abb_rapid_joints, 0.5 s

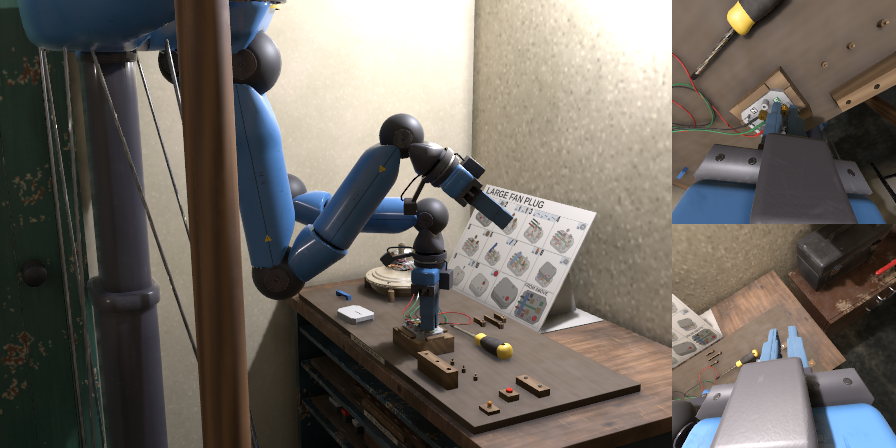R joints 27 1 144 2 -94 -1, 462 -406 348, 70 -32 -64, -42 -91 0, 14. L joints -46 33 60 0 -92 -3, 460 -176 83, 0 0 -100, -75 -66 0, 11. Torso joints 832. Base. Camera -318 -1448 638, 40 89 -23, 91 -41 -2
T_ROB_R: MoveAbsJ [27.5,0.7,143.9,1.9,-94.5,-1.4], vmax, fine, tool0;
T_ROB_R: g_MoveTo 14.1;
T_ROB_L: MoveAbsJ [-45.9,32.6,59.6,-0.1,-92.1,-2.6], vmax, fine, tool0;
T_ROB_L: g_MoveTo 10.8;
Set_torso [832.3];
Set_base [0.0,0.0,0.0];

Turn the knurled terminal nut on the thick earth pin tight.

T_ROB_L: MoveAbsJ [-45.8,32.7,59.4,0.1,-92.0,-67.0], vmax, fine, tool0;
T_ROB_L: g_MoveTo 6.8;
Set_base [-0.1,0.0,0.0];
